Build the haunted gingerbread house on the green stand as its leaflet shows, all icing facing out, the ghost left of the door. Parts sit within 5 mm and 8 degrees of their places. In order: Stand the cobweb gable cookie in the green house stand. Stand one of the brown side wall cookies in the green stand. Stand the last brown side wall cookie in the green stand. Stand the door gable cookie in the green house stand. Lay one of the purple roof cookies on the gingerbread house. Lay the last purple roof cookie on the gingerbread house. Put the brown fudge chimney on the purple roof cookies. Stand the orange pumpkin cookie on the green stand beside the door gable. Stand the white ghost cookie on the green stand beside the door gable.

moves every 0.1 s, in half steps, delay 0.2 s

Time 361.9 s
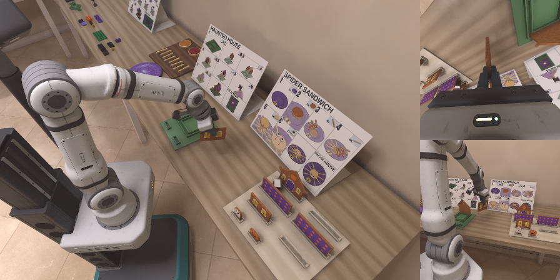C552 R499692411528595512485492599006e416591357

R444530600498470489500
R449540595498472489500
R461552582497478491500
R474560567499484494500
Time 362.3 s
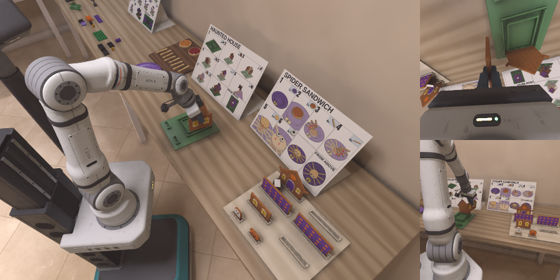C552 R487697431531594515464497593006e417591362

R488560545501490496500
R497554526500494498500
R502538511
R503524505
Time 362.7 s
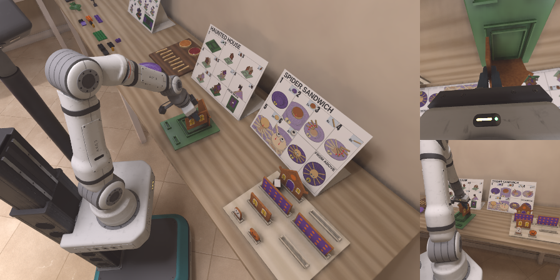C552 R482708443534592518454500589006e422594373

R502512502
hold
hold
hold
